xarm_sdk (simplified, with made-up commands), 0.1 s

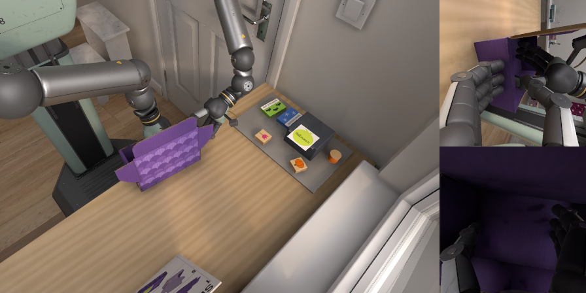R 453 145 809, 35 5 -93, 6 -100 -3, 110, tips 0 -61 147, 23 66 147, 0 66 147, -23 69 146. L 462 238 851, -4 -91 -42, -24 -40 89, 27, tips 0 23 145, 23 -22 146, 0 -21 146, -23 -22 146. Base. Camera 904 -109 1608, -38 41 -83, 69 72 5
right.set_servo_cartesian([452.6, 145.0, 809.4, -178.4, -20.9, 3.1])
right.set_gripper_position(741)
right.move_thumb(0.0, -61.4, 146.5)
right.move_index(23.0, 66.3, 146.7)
right.move_middle(0.0, 66.2, 146.9)
right.move_ring(-23.0, 69.2, 146.4)
left.set_servo_cartesian([462.2, 238.3, 851.0, 115.2, -11.6, -7.8])
left.set_gripper_position(180)
left.move_thumb(0.0, 23.3, 145.2)
left.move_index(23.0, -21.7, 146.3)
left.move_middle(0.0, -21.1, 146.4)
left.move_ring(-23.0, -21.5, 146.3)
base.move(0.0, 0.0, 0.0)

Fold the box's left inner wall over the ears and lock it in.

right.set_servo_cartesian([452.7, 148.3, 808.3, -178.0, -21.0, 2.9])
right.set_gripper_position(849)
right.move_thumb(0.0, -78.4, 141.6)
right.move_index(23.0, 67.4, 146.8)
right.move_middle(0.0, 67.1, 146.9)
right.move_ring(-23.0, 75.0, 144.8)
left.set_servo_cartesian([461.9, 236.2, 850.9, 114.9, -11.6, -7.8])
left.set_gripper_position(179)
left.move_thumb(0.0, 23.2, 145.2)
left.move_index(23.0, -21.7, 147.1)
left.move_middle(0.0, -22.1, 146.4)
left.move_ring(-23.0, -21.0, 145.8)
